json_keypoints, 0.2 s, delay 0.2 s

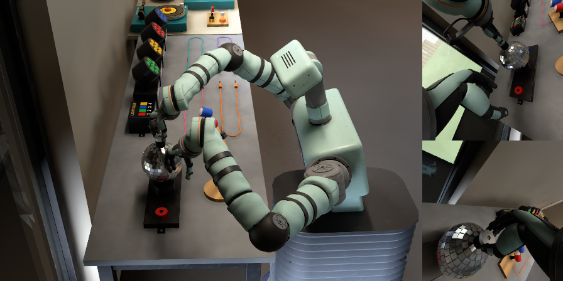R 579 -14 238, -2 -1 -100, 56 -83 -1, 21, tips 11 21 104, 21 56 105, 5 55 105. L 510 186 253, 0 0 -100, -78 62 0, 44, tips 13 -11 104, 20 -67 106, 5 -68 105. Base. Camera 428 1316 1149, 0 -82 -57, -100 2 -1
{"right": {"points": [581.6, -13.3, 357.6, 567.3, 2.9, 237.8, 590.7, -31.3, 237.5], "thumb": [10.7, 21.1, 104.1], "index": [21.4, 55.6, 105.2], "middle": [5.4, 54.8, 105.1]}, "left": {"points": [509.9, 186.2, 373.4, 485.3, 206.0, 253.3, 535.4, 166.2, 253.5], "thumb": [12.7, -10.8, 104.5], "index": [20.4, -67.2, 105.6], "middle": [5.5, -67.8, 105.4]}, "base": [0.0, 0.0, 0.000]}

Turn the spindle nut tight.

{"right": {"points": [581.8, -12.1, 358.7, 570.3, -1.5, 238.9, 588.1, -23.3, 238.6], "thumb": [11.8, 24.5, 103.6], "index": [20.8, 54.3, 104.8], "middle": [5.3, 53.2, 104.6]}, "left": {"points": [510.0, 187.0, 373.3, 485.3, 206.7, 253.1, 535.6, 166.8, 253.4], "thumb": [12.6, -10.9, 104.5], "index": [20.4, -67.3, 105.6], "middle": [5.4, -68.1, 105.3]}}
